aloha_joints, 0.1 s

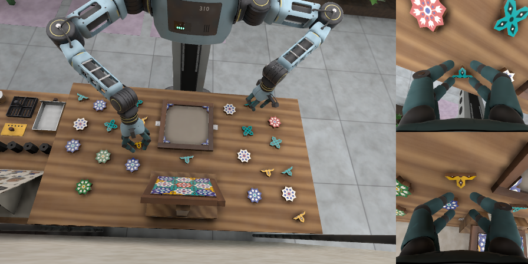R joints 80 51 -92 102 -112 64 129, 550 -187 61, 36 11 -93, -29 96 0, 27, tips 19 -21 131, 19 22 131, -19 22 131, -19 -22 131. L joints 76 92 -93 138 -102 78 -16, 312 314 53, 0 0 -100, 45 -89 0, 27, tips 19 22 131, 19 -21 131, -19 -21 131, -19 21 131. Torso joints 679. Base. Camera 862 -6 897, -42 6 -91, -3 100 8
[1.322, 1.610, -1.619, 2.407, -1.788, 1.365, -0.283, 0.24, 0.019, 0.022, 0.131, 0.019, -0.021, 0.131, -0.019, -0.021, 0.131, -0.019, 0.021, 0.131, 1.402, 0.886, -1.609, 1.784, -1.955, 1.123, 2.258, 0.24, 0.019, -0.021, 0.131, 0.019, 0.022, 0.131, -0.019, 0.022, 0.131, -0.019, -0.022, 0.131, 0.679, 0.000, 0.000, 0.000]

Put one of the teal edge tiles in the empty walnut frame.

[1.314, 1.611, -1.625, 2.402, -1.796, 1.352, -0.283, 0.24, 0.019, 0.022, 0.131, 0.019, -0.021, 0.131, -0.019, -0.021, 0.131, -0.019, 0.021, 0.131, 1.396, 0.886, -1.612, 1.782, -1.964, 1.115, 2.262, 0.24, 0.019, -0.022, 0.131, 0.019, 0.022, 0.131, -0.019, 0.022, 0.131, -0.019, -0.022, 0.131, 0.679, 0.000, 0.000, 0.000]
